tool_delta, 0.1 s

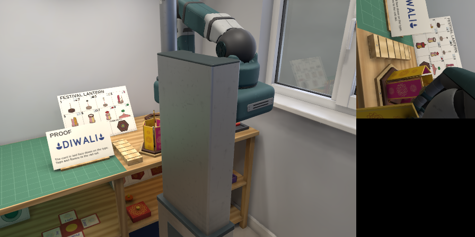R -11 532 1210, 22 88 42, -84 -5 53, 0, tips 15 38 124, 20 52 125, 4 53 125. Base. Camera 729, -1 37 93, 100 1 0

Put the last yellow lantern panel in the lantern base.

R500500501t500512496i499492497m500495498 B564503550
